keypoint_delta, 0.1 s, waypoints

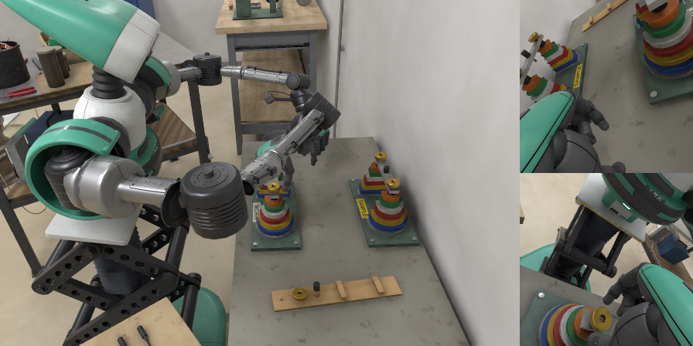R 3 570 791, 0 100 2, -97 -1 25, 25, tips 15 19 124, 15 75 126, 7 44 74, -10 40 66, -21 39 59. L 114 656 1050, -1 100 -1, -36 1 93, 28, tips 15 -17 124, 15 -77 126, 6 -43 74, -10 -40 66, -22 -39 59. Base. Camera 1531, -3 56 83, 100 5 0

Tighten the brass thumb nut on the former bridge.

R499500501494500519509501474t500505500i500494500m500500500r500500500l500499499 L500500501500500498499500498t500500500i500500500m500500499r500500500l500500499 B500500500
